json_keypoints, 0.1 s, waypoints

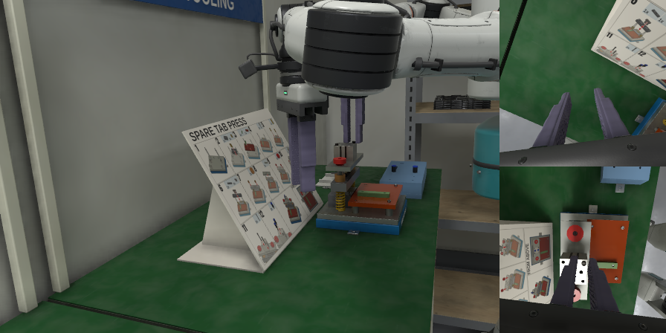R 421 -49 194, 0 0 -100, -99 -11 0, 18. L 360 300 178, 0 0 -100, 75 -67 0, 39. Base. Camera -11 934 370, 59 -78 -22, -80 -60 -6
{"right": {"points": [420.6, -49.3, 314.5, 439.7, -47.0, 194.5, 402.1, -51.4, 194.4]}, "left": {"points": [360.2, 299.8, 297.7, 382.0, 280.0, 177.7, 338.1, 319.1, 177.7]}, "base": [0.0, 0.0, 0.000]}

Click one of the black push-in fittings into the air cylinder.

{"right": {"points": [419.8, -49.4, 330.0, 439.2, -46.8, 210.1, 401.6, -51.5, 209.9]}, "left": {"points": [360.5, 299.5, 297.5, 382.2, 279.7, 177.5, 338.3, 318.8, 177.5]}, "base": [-0.1, 0.3, 0.001]}
